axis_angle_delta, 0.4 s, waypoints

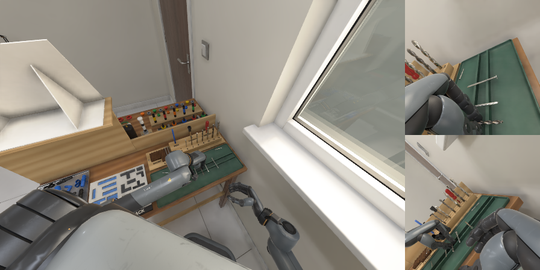R 364 -19 57, -9 98 -17, 99 6 -16, 30, tips 17 23 123, 26 70 125, 6 70 124, -15 70 121. L 452 157 20, 5 -7 -100, -95 32 -7, 0, tips 16 -36 124, 24 -51 125, 6 -44 73, -13 -40 65. Base. Head 20 48. Camera 124 27 665, 63 23 -74, 34 -94 0

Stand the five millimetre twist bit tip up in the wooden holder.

right position: 0.0 0.0 0.0; rotation: -0.91 0.42 0.02 0.2; gripper: 3.1; thumb: 0.0 0.0 0.0; index: 0.0 0.0 0.0; middle: 0.0 0.0 0.0; ring: 0.0 0.1 0.0
left position: -0.1 -0.1 0.0; rotation: 0.34 -0.23 -0.91 0.2; thumb: 0.2 -0.7 -0.2; index: 0.0 0.3 -0.2; middle: 0.0 0.0 -0.4; ring: 0.0 0.0 -0.4
base: 0.0 0.0 0.0
